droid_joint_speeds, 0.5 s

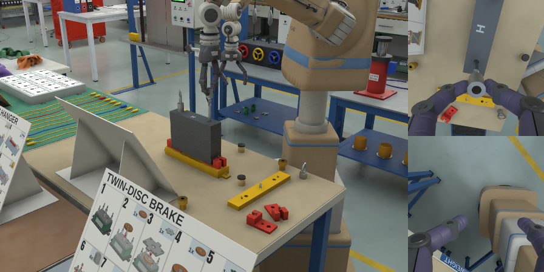R joints 106 54 -126 123 -66 -4 -25, 303 -348 946, 0 0 -100, -100 0 0, 64, tips 0 -19 146, 0 62 147. L joints 123 25 -117 109 -69 24 -126, 376 211 1087, 0 0 -100, -46 -89 0, 15, tips 0 16 146, 0 -15 146. Torso joints 588. Base. Camera 324 1530 1510, 5 -91 -40, -100 -5 -1

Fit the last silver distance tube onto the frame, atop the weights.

[0.00, 0.00, 0.00, 0.00, 0.00, 0.00, 0.00, 0.49, 0.000, 0.000, 0.000, 0.000, 0.000, 0.000, -0.06, 0.00, -0.02, 0.01, 0.03, -0.07, 0.01, 1.00, 0.000, 0.000, 0.000, 0.000, 0.000, 0.000, 0.000, 0.000, 0.000, 0.000]
